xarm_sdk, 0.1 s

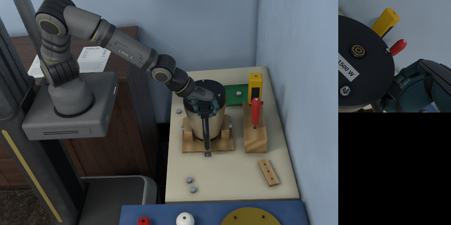R 520 -103 188, 0 0 -100, 100 1 0, 21, tips 13 21 104, 17 54 105, 3 55 105. Base. Camera 550 -928 952, -13 73 -67, 99 6 -13
arm.set_servo_cartesian([519.7, -103.1, 188.3, -179.8, -0.1, 90.7])
arm.set_gripper_position(217)
arm.move_thumb(13.0, 21.3, 104.5)
arm.move_index(17.0, 54.3, 105.3)
arm.move_middle(3.1, 54.7, 104.8)
base.move(0.0, 0.0, 0.0)

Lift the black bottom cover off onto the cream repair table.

arm.set_servo_cartesian([519.8, -103.1, 188.5, -179.7, -1.9, 90.2])
arm.set_gripper_position(58)
arm.move_thumb(15.0, 41.4, 98.0)
arm.move_index(16.7, 39.1, 100.3)
arm.move_middle(4.2, 46.8, 102.0)
